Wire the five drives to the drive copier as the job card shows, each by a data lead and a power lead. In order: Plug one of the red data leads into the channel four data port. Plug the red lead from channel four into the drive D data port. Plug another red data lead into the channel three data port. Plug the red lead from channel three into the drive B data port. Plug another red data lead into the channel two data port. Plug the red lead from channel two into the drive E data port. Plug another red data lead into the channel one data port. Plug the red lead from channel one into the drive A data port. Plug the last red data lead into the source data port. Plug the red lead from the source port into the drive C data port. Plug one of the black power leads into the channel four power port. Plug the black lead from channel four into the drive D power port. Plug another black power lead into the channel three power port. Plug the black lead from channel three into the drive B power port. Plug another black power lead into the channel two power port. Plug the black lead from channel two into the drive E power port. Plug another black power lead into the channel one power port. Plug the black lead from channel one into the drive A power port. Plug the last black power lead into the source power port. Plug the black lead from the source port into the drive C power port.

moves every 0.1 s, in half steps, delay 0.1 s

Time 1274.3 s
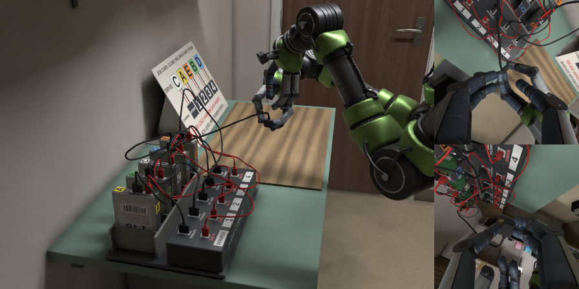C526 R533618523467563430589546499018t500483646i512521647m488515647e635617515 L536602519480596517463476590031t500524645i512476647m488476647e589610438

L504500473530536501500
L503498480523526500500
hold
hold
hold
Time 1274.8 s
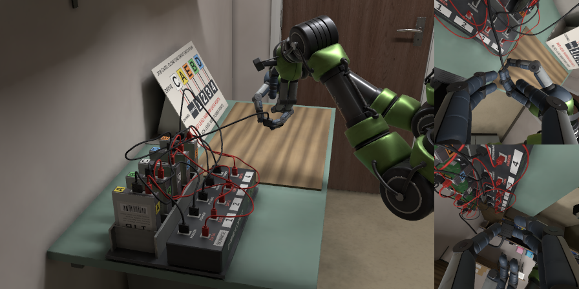C526 R533617523465565433589546498018t500483646i512521647m488515647e636617515 L537602516484593534479463591031t500524645i512476647m488476647e591612430

hold
R501498499
hold
hold
hold
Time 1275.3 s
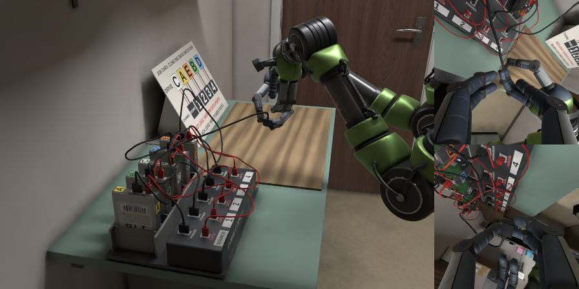C526 R533617523465565433589546498018t500483646i512521647m488515647e636617515 L537602516485592535480462590031t500524645i512476647m488476647e591612429

hold
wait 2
L497518503499502496500
L492538509497504492500
L487554513496504487500
L487558516496504487500
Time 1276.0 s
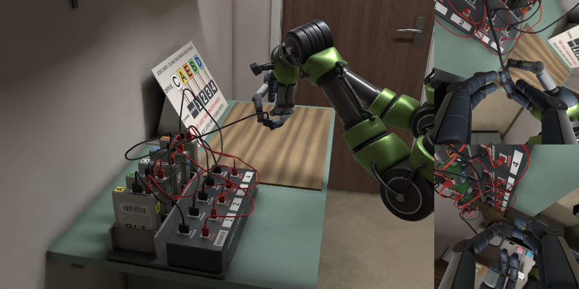C526 R533617523465565433589546498018t500483646i512521647m488515647e636617515 L536607518489593534480464591031t500524645i512476647m488476647e590612429

L490552513
L493542510
L497528506
L499516501
L500506500
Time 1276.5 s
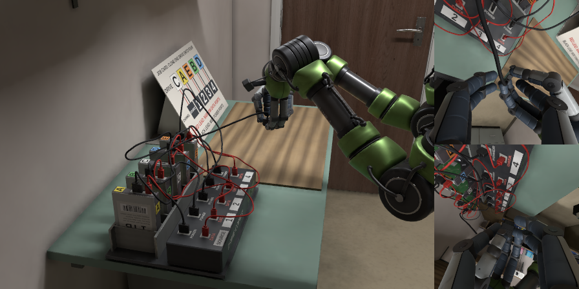C526 R533617523465565433589546498018t500483646i512521647m488515647e636617515 L534615520493594533479467592031t500524645i512476647m488476647e590612429

hold
hold
hold
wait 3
Lt500482499i500519498m500481500
Lt500472494i500527489
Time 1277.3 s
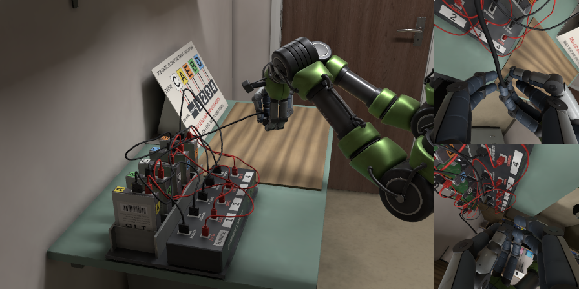C526 R533617523465565433589546498018t500483646i512521647m488515647e636617515 L534615520493594533479466592031t500524645i512477647m488476647e590612429

Lt500474493i500527488
Lt500481491i500518488
Lt500472484i500524485
Lt500472483
Lt500473484
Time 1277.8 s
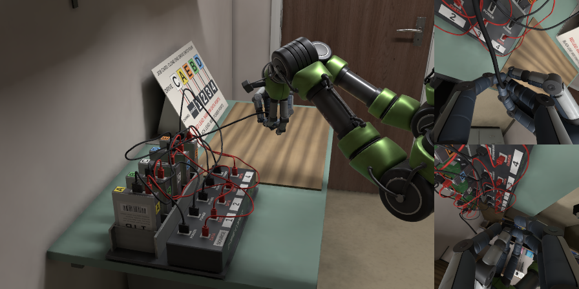C526 R533617523465565433589546498018t500483646i512521647m488516647e636617515 L534615520493594533479466592014t500505643i512491643m488458647e590612429

Lt500475485i500526484
Li500527484
hold
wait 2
R501498504t500501500m500498500
R503496508t500501500m500499500
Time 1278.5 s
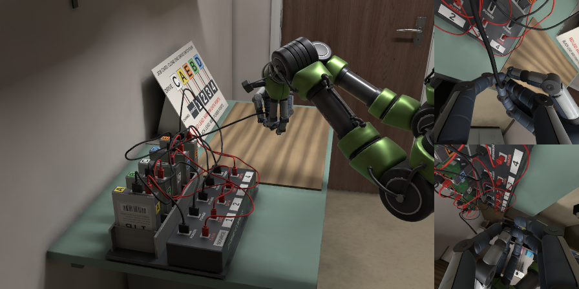C526 R533617523465565433589546498018t500483646i512521647m488516647e636617515 L534615520493594533479466592014t500504643i512490643m488458647e590612429

R506498517t500499500i500502500m500501500
R507500524t500497500i500503500m500501499
R509502528t500495500i500505500m500503499
R510502530t500487499i500511500m500511499
R510502532t500481499i500518500m500518500
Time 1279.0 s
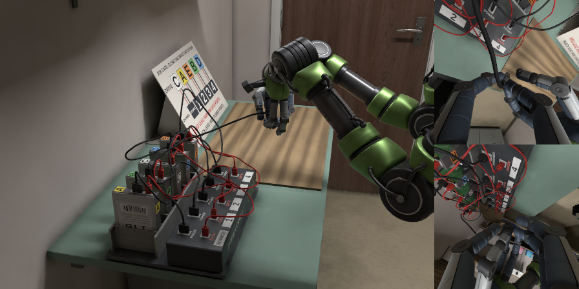C526 R534617527465565433589546498026t500479646i512525647m488520647e635617516 L534615520493594533479466592013t500503643i512489643m488458647e590612429

R509502531t500479499i500520499m500521499
R509502531i500513500m500515500
R509502528i500504500
R507502521
hold
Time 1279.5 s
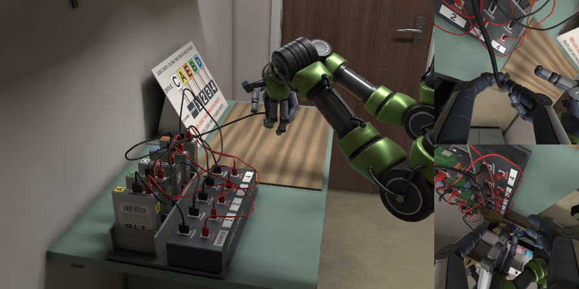C526 R535618534465565433589546498069t500457645i512544647m488542647e633617517 L534615520493594533479466592013t500503643i512489643m488458647e590612429

hold
hold
hold
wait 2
R504488499511496503500t500509500i500492499m500492499 L462490493494500497500
R508480500521490504500t500512500i500488499m500488499 L422482488489500492500
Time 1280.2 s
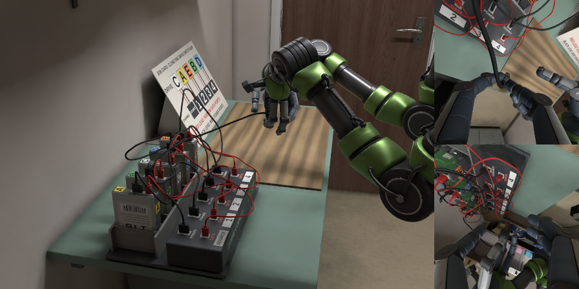C526 R536618535465565433589546499068t500457645i512543647m488542647e633617518 L534615520493594533480467592013t500503643i512489643m488458647e590612429

R510470501531486508500t500512500i500488500m500488500 L384472485483502486500
R511468503535482509500t500512500i500488500m500488500 L368466481481504482500
R511464503537482511500t500504499i500497500m500497500 L361458476481506479500
R514462503538480509500t500518495i500487497m500487497 L362454472481506476500
R517460503538480509500t500501500i500498500m500499500 L364452465481502473500
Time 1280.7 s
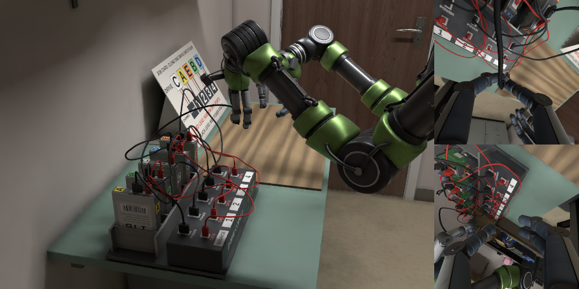C526 R537613536467577445585549518037t500473645i512528646m488527646e631616520 L510610517504598522479480596013t500503643i512489643m488458647e572603439

R517460503538480509500t500514496i500488497m500488497 L366454459480496472500
R518460504538482509500t500495502i500501501m500502501 L365462455478486476500
R516462504537482508500t500495502 L365472455474478483500
R518462504537482508500m500505502 L368486458469476498500
R518462504537482508500i500502501 L376502464462480510500
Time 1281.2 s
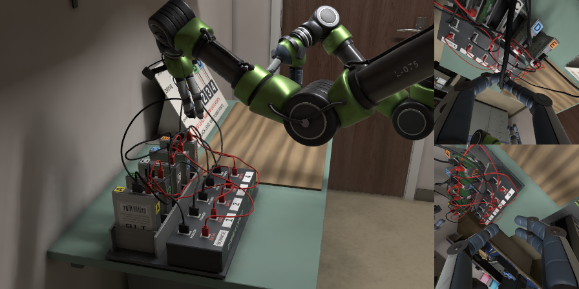C526 R541606538468587463578546542028t500477645i512522646m488522646e628616522 L483603509520598507470499595013t500503643i512489643m488458647e547582446

R517464503534484508500 L408536472463488517500
R514468503530486507500 L440568481471496519500
R513476501521490504500 L473588490480500514500
R508482500514492503500 L491588494
L500564497
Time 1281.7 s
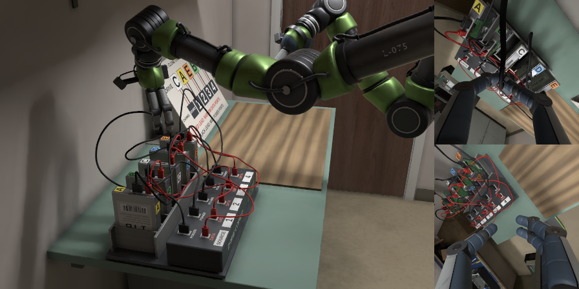C526 R543600539467592479571539558031t500475645i512524647m488524647e624615524 L467613505513598488464516592013t500503643i512489643m488458647e539569450

R504494499504498501500
R503498497
L503502497501500501500
hold
R501498499
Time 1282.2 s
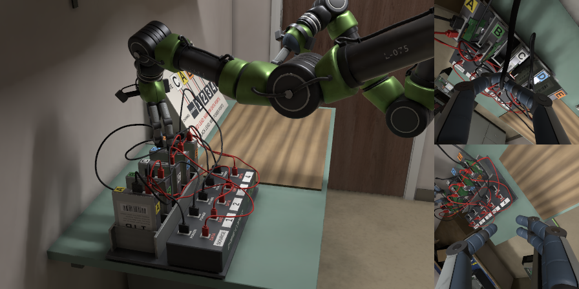C526 R544599539467592481570538560031t500475645i512524647m488524647e624615524 L466619505511599487463516592013t500503643i512489643m488458647e540571450

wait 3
R501500499
hold
hold
R501498499
hold
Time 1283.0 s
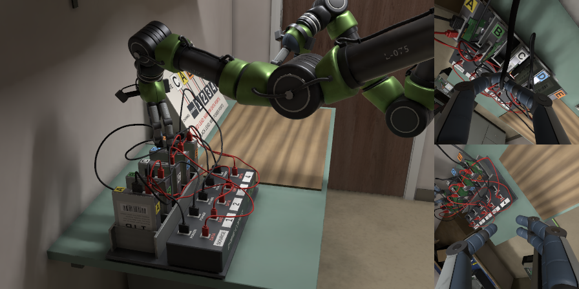C526 R543599540467592481570538560031t500475645i512524647m488524647e624615524 L466619505511599487463516592013t500503643i512489643m488458647e540571450

hold
L503506497501500501500
L504514499500500503500
L504522499501500504500
L504524499
L504526499501500504500
L504526499501500504500
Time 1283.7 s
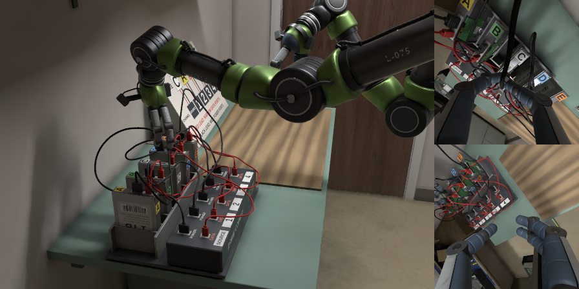C526 R543599540467592481570538560031t500475645i512524647m488524647e624615524 L467622505509599488463515592013t500503643i512489643m488458647e541573449

L504522499
L504516499
L503512497
L503510497
L503508497
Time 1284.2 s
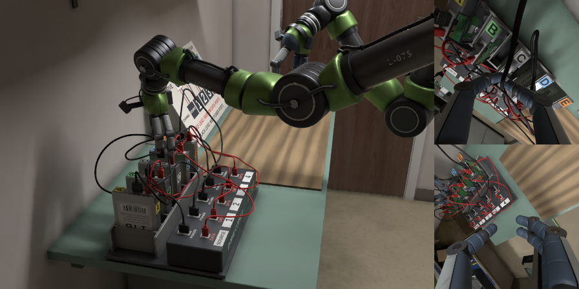C526 R543599540467592481570538560031t500475645i512524647m488524647e624615524 L467627505508599488463514592013t500503643i512489643m488458647e543575449

hold
hold
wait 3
L503500497
L503502497
L503506497
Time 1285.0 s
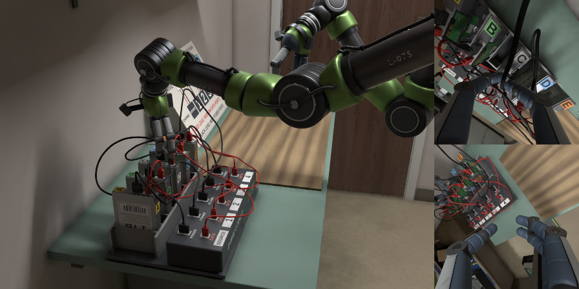C526 R543599540467592481570538560031t500475645i512524647m488524647e624615524 L467628505508599488463514592013t500503643i512489643m488458647e543575449

L503506497
L503506497
L503506497
hold
hold
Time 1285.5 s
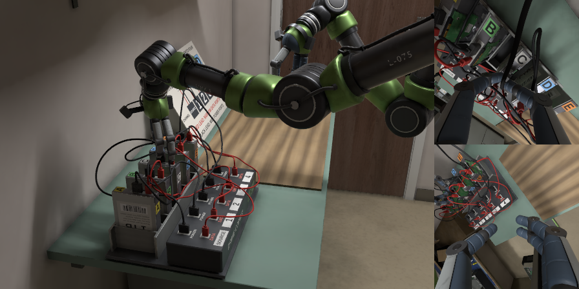C526 R543599540467592481570538560031t500475645i512524647m488524647e624615524 L467630505508599488463514592013t500503643i512489643m488458647e543575449

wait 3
L501496499
hold
L503496497
hold
L503500497
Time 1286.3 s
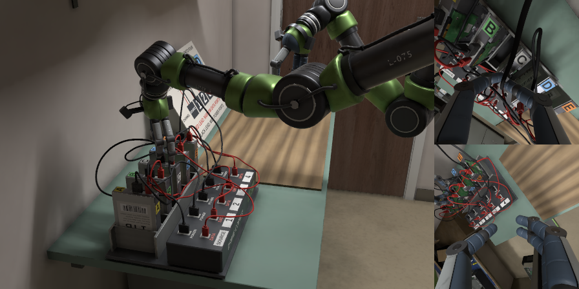C526 R543599540467592481570538560031t500475645i512524647m488524647e624615524 L467630505508599488463514592013t500502643i512488643m488457647e543575449

hold
hold
L503500497
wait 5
L501500499
hold
hold
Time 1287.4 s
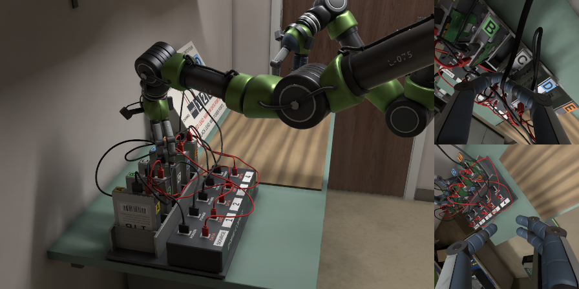C526 R543599540467592481570538560031t500475645i512524647m488524647e624615524 L467630505508599488463514592013t500502643i512488643m488457647e543575449

hold
L503500497
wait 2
L503500497
L501498499
hold
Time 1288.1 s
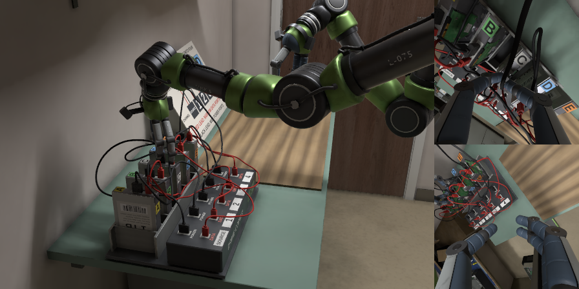C526 R543599540467592481570538560031t500475645i512524647m488524647e624615524 L467630505507599488463514592013t500502643i512488643m488457647e543575449

L500498497
L499498499
hold
hold
L499500499
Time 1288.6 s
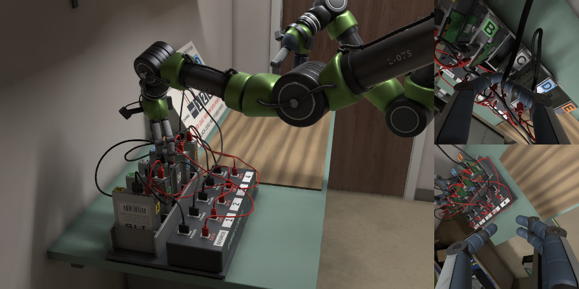C526 R543599540467592481570538560031t500475645i512524647m488524647e624615524 L467630505508599488463514592013t500502643i512488643m488457647e542574449

L500500497500502503500
L501502499501502504500
L504502499503500508500
L506504497503500511500
L507504496503500514500
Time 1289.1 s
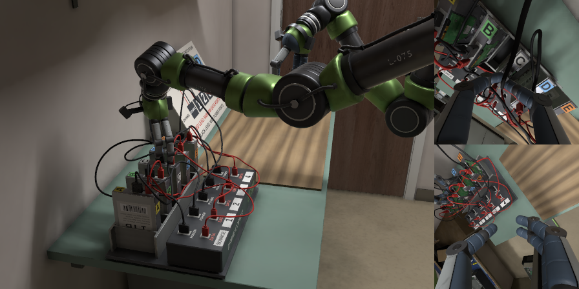C526 R543599540467592481570538560031t500475645i512524647m488524647e624615524 L466630505506599489463513592013t500502643i512488643m488457647e543575449

L507504496504500515500
L507504496504500513500
L507504496503500511500
L507504496
hold
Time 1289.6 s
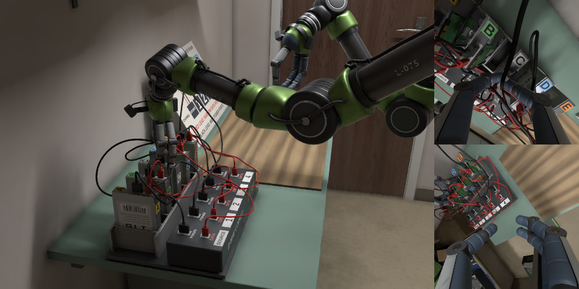C526 R543599539467592481570538560031t500475645i512524647m488524647e624615524 L467630505496600491462507592012t500502643i512488643m488457647e548582447

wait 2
L503504497
hold
L503502497
L503500497
L503498497
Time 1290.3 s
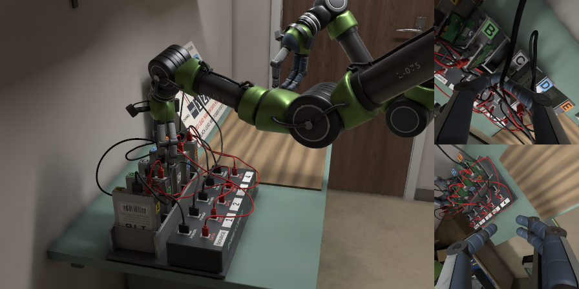C526 R543599539467592481570538560031t500475645i512524647m488524647e624615524 L467630505495599491462506592012t500502643i512488643m488457647e549584446

L503494497
hold
L503494497
hold
hold
hold
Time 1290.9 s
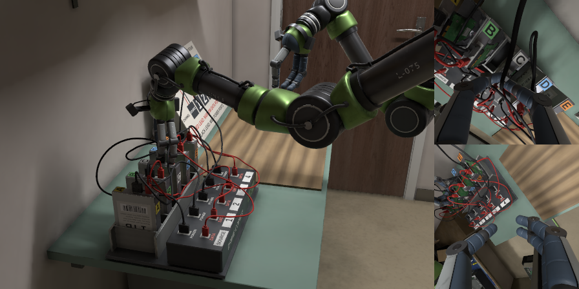C526 R543599540467592481570538560031t500475645i512524647m488524647e624615524 L467630505495600491462506592013t500502643i512488643m488457647e549584446

hold
L503500497
hold
L503502497
L501502499
L503504497
L503504497
L503506497
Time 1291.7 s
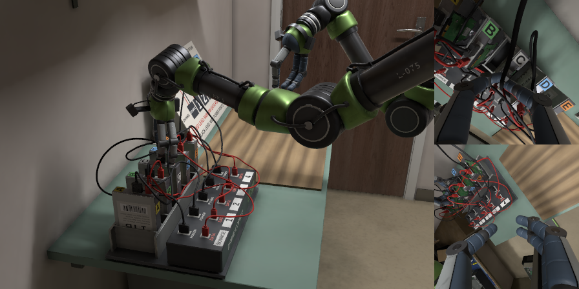C526 R543599540467592481570538560031t500475645i512524647m488524647e624615524 L467630505495599491462506592013t500502643i512488643m488457647e549584446

hold
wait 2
L501502496
L501498496
L500496497
L500494497
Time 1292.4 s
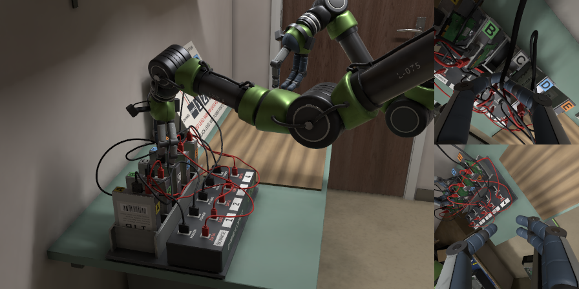C526 R543599540467592481570538560031t500475645i512524647m488524647e624615524 L467630505495599491462506592013t500502643i512488643m488457647e549584446

L501492496
hold
L501496496
hold
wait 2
L503500500
